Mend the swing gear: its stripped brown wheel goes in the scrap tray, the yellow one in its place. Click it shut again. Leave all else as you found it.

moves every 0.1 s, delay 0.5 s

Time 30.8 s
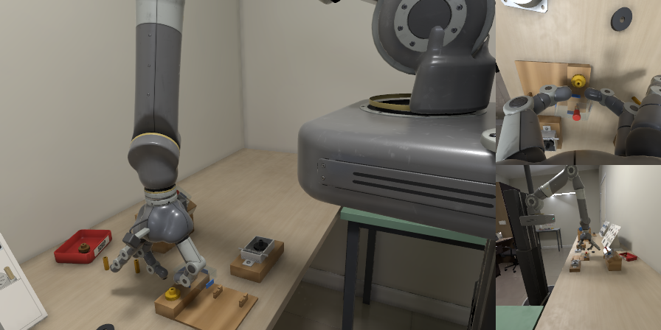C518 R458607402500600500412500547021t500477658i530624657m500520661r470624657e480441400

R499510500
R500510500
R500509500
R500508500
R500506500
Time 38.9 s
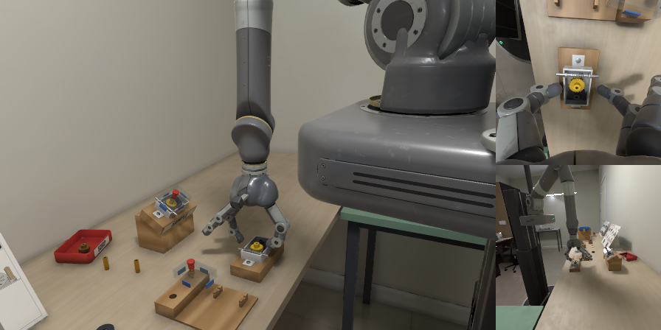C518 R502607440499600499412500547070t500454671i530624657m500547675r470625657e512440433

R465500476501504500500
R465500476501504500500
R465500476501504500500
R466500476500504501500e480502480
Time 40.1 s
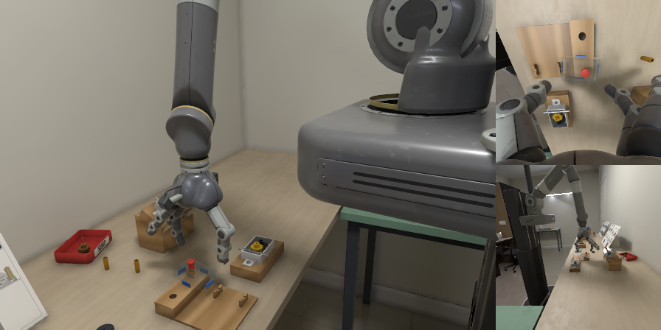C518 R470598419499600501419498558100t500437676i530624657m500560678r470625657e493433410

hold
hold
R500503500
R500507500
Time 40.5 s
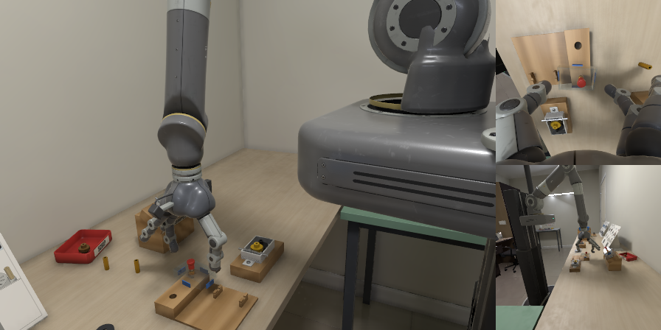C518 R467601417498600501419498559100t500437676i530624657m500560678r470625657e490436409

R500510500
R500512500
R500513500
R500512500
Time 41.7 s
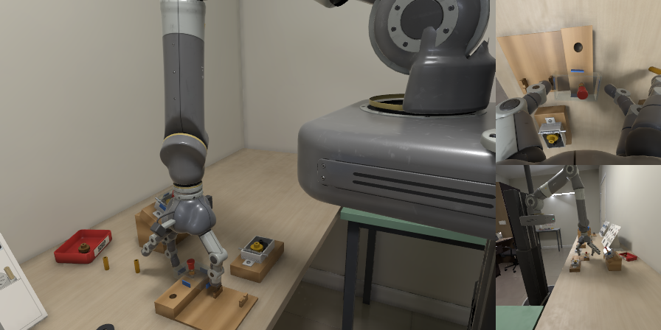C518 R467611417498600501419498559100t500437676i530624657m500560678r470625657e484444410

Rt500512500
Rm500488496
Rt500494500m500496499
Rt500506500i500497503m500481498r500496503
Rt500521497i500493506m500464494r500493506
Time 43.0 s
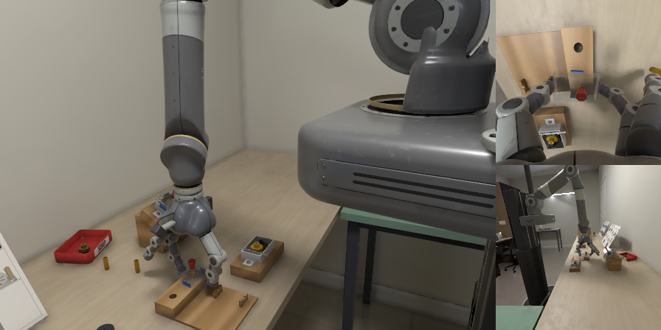C518 R467611417498600501419498559077t500445676i530616664m500545677r470616664e484444409

R500497500i500492504r500493504
R500495501
R500494501
R500491500i500496501r500498500
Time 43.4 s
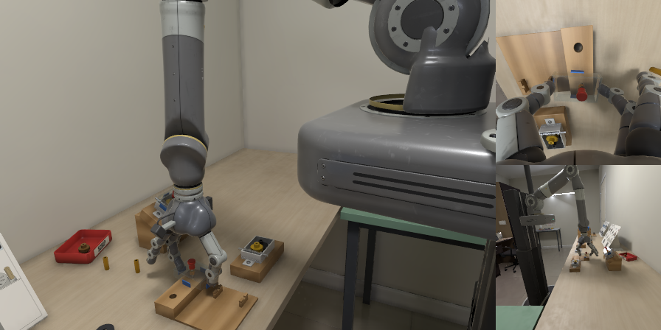C518 R467611417498600501419498559077t500446675i530607670m500546677r470606671e484444409

R500489500500499500500
R503486501500496500500r500498501
R506484504500492499500r500498501
R512480509500487499500
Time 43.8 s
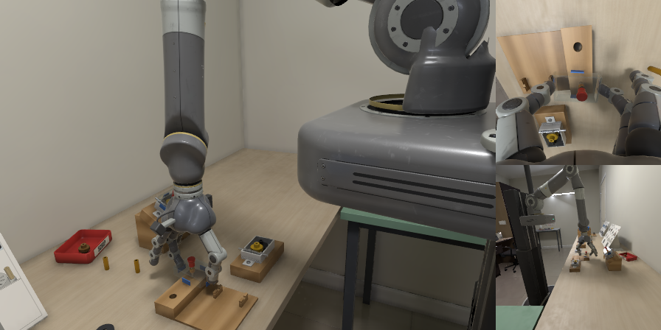C518 R467609417498600501419498559077t500446675i530598675m500546677r470599675e485443409

R517478512500481500500
R518483513500477500500
R518490513500474499500
R518495512500473499500
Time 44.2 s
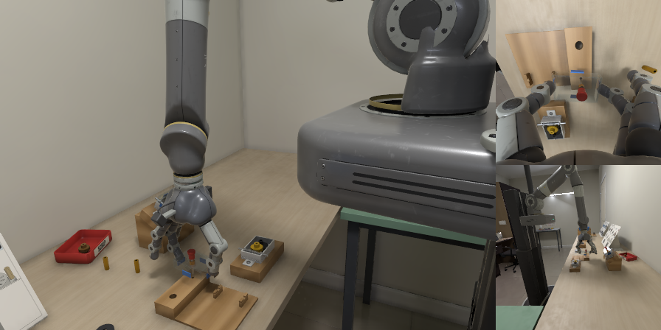C518 R468604417498600501417498555077t500446675i530594676m500546677r470597675e488439409

R519497513500472499500
R520499514499471500500
R521500515499472500500
R522500515500472499500
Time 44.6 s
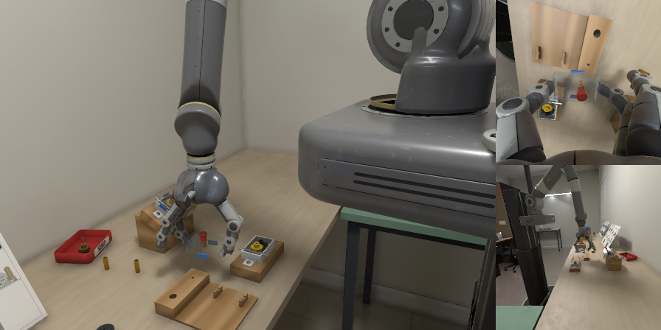C518 R475596422498600501404498527077t500445676i530594676m500545677r470595676e498431414

R521499515501471499500
R521499514500472500500
R521499515500472500500
R522500515500472500500
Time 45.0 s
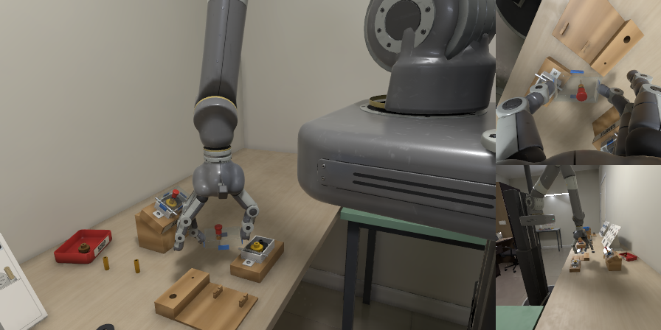C518 R484595428498600500401498483077t500445676i530594676m500545677r470595676e507430421

R520500514500473499500
R516500511500477499500
R511500508500482500500
R508501505501489500500
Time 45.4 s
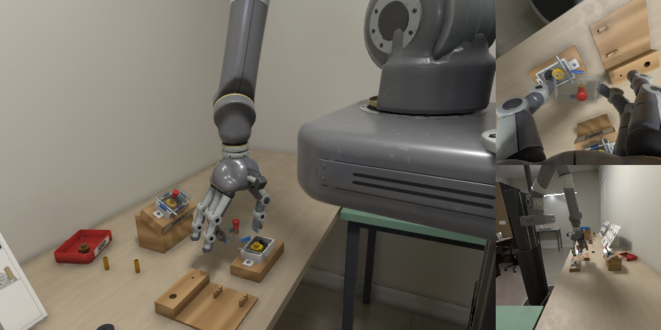C518 R493595434499600499418499443077t500445676i530594676m500545677r470595676e518430429

R504502503501495500500
R502503502500498500500
R502503502
R501502501
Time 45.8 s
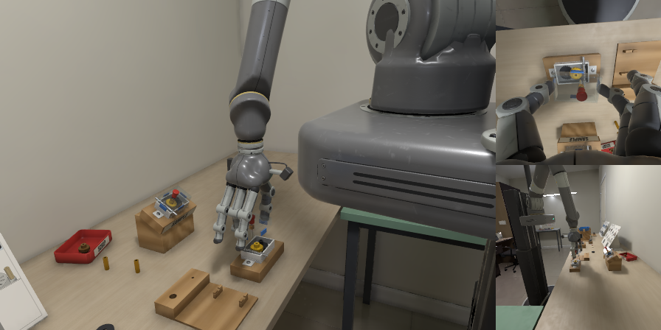C518 R502595439500600499446499416077t500445676i530594676m500545677r470595676e529431435

hold
hold
hold
hold
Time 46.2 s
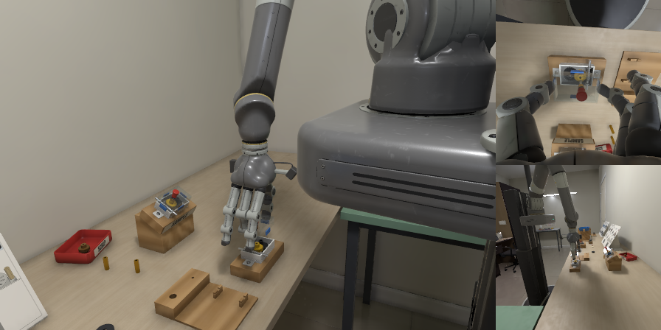C518 R503596441500600500453499412077t500445676i530594676m500545677r470595676e531431436

R500500500500499500500
R500501499
R500504499
R500506499
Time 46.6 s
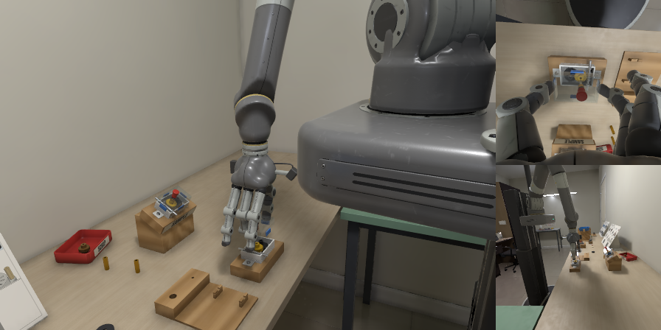C518 R503596441500600500453499412077t500445676i530594676m500545677r470595676e530432436

R500505500
R500504500
R499505500
R499505500
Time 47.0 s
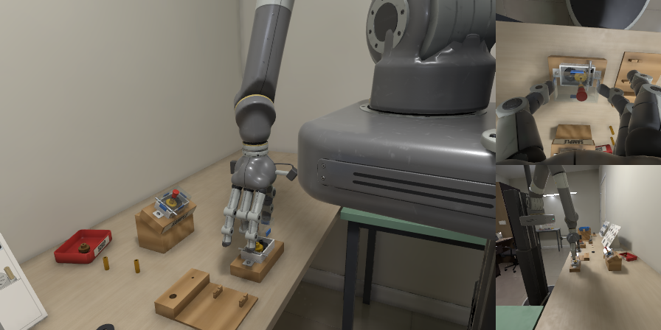C518 R504597441500600500454499411077t500445676i530594676m500545677r470595676e530432436

hold
hold
R502504501500500502500
R503509501499500504500
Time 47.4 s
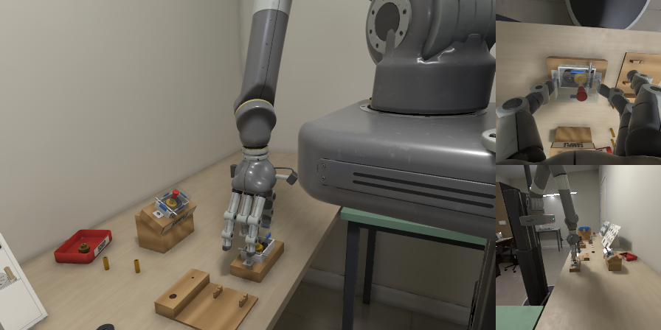C518 R503599440500600499453499412077t500445676i530594676m500545677r470595676e527434437

R503511499499500504500e475506492
R502508500500500504500e457504479
R500505500e463504481
R498504502e480504490
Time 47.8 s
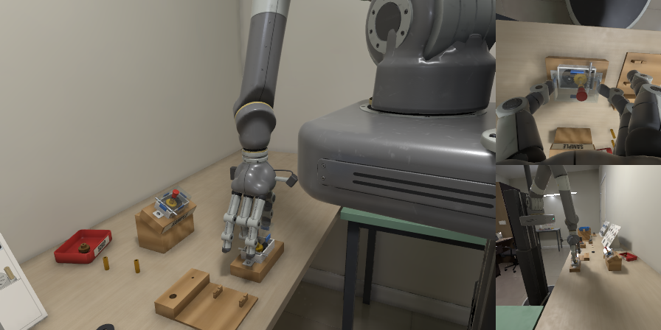C518 R503600441499600500453499411077t500445676i530594676m500545677r470595676e526435437

R499503501e493503498
R499501500e502501502
R498501499500500498500e510501508
R498501499500500496500e517502512
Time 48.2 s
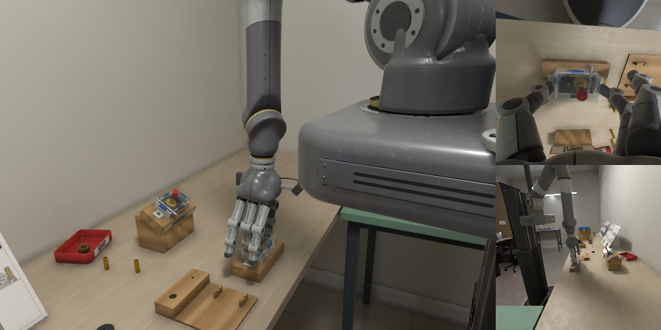C518 R504604440493600498454496412077t500445676i530594676m500545677r470595676e515437433

R499501500500500496500e515503511
R499502500500500496500e510503508
Re506503505
Re503501502
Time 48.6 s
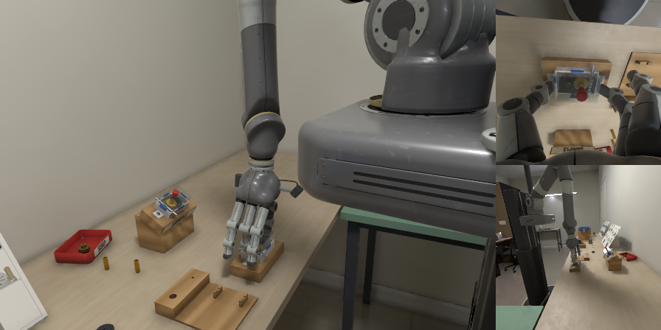C518 R504606441494600499454496412077t500445676i530594676m500545677r470595676e511438432

Re501500501
Re500500501
Re500500500
Re500500500
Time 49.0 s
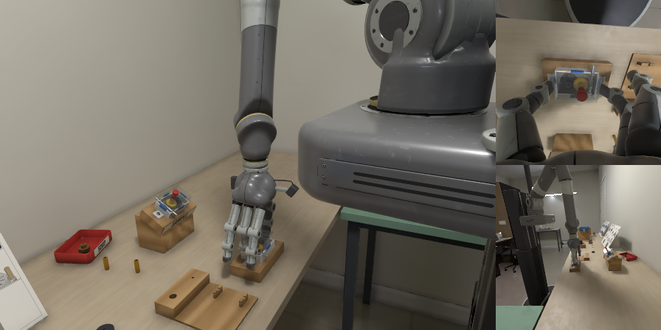C518 R503606441500600499453499412077t500445676i530594676m500545677r470595676e516439435

Re500500500
hold
R500502500
R500504500
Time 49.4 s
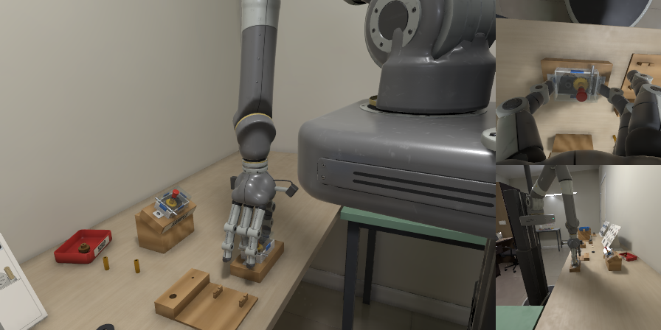C518 R503606441500600499453499412077t500445676i530594676m500545677r470595676e517439436

R500506500
R500508500
hold
Rm500450482
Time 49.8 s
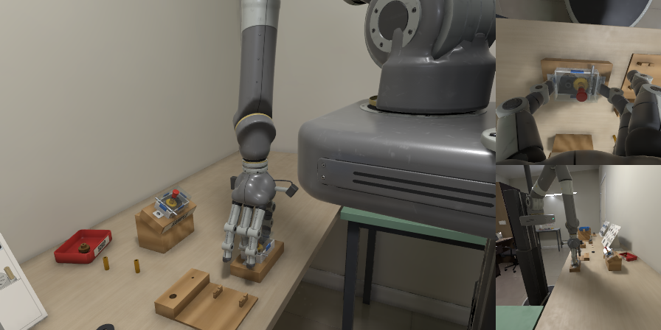C518 R503606441500600499453499412077t500445676i530594676m500545677r470595676e517439436

R500504500
R500500500
R500499500
R500498500
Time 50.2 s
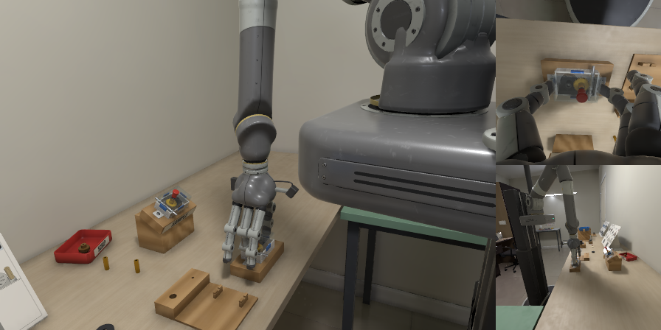C518 R503607441500600500453500412077t500445676i530594676m500546676r470595676e514440435

hold
hold
R500499500500500500500t500520498m500471494
Rt500502500m500497500
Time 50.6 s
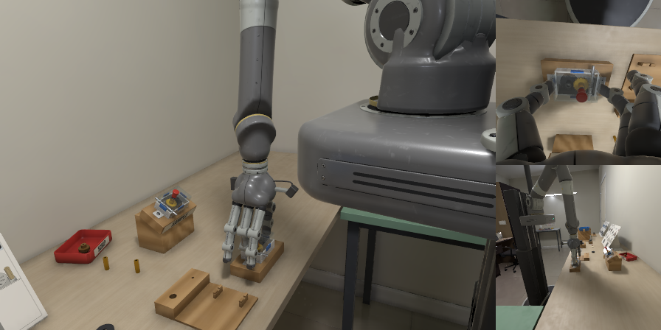C518 R503607441500600499453499412077t500445676i530594676m500545677r470595676e515440435

Rt500499500m500501501
Rt500498500m500502501
Rt500497500m500503501
Rt500491501i500507497m500509501r500507497
Rt500483500i500515492m500520500r500517491
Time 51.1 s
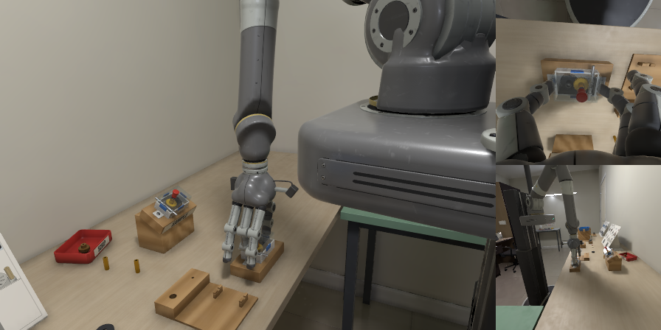C518 R503607441500600499453499412078t500445676i530594676m500545677r470595676e516440436

Rt500486500i500522488m500516500r500517490
Rt500492499i500519488m500509499r500516490
Rt500500499i500515489r500513490
R500495500t500504500i500509493r500511491
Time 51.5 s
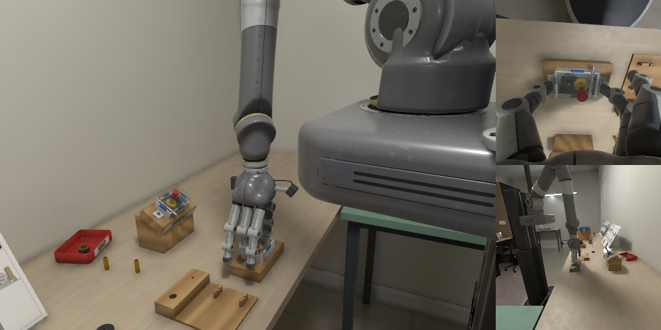C518 R503606441500600499453499412084t500442676i530594676m500549678r470595676e517439436

R501489500i500506495
R502481499t500503500i500503497r500505496
R502474498i500501499
R504470494r500505496
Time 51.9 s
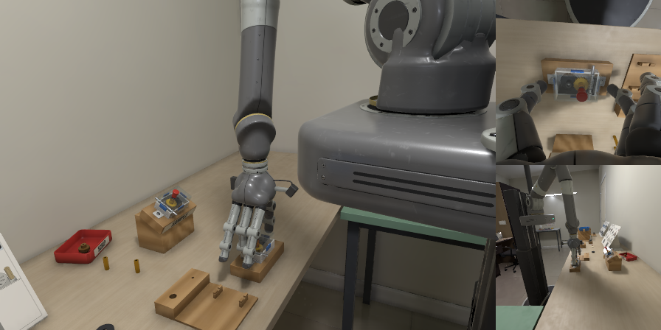C518 R503606441500600499453499412115t500428676i530615665m500566678r470612667e516439436

R508468490i500501499r500504496
R512466484
R515464481
R515468482
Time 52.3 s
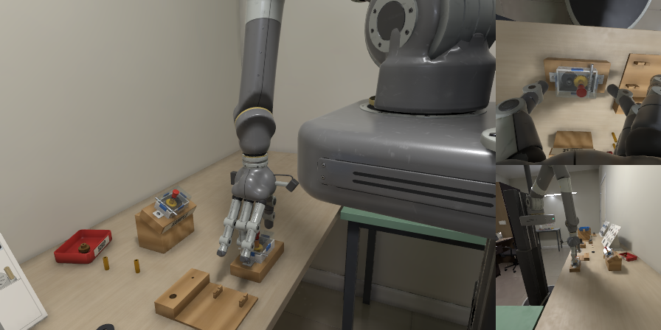C518 R504602441500600499453499412111t500431676i530623658m500565678r470619662e522435436

R513474485499500499500
R508482489
R505489493
hold
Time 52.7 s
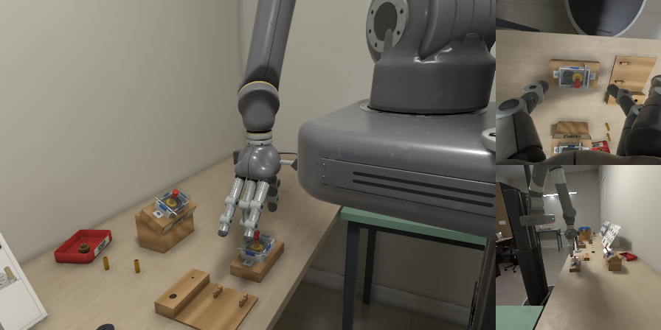C518 R507587436500600500453500412110t500433676i530624657m500565678r470623658e533423430

hold
hold
hold
hold
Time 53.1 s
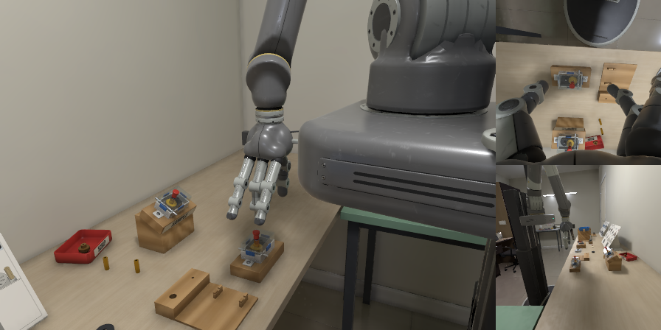C518 R512575429501600499453500411110t500433676i530625657m500565678r470624657e543413421

hold
hold
hold
hold
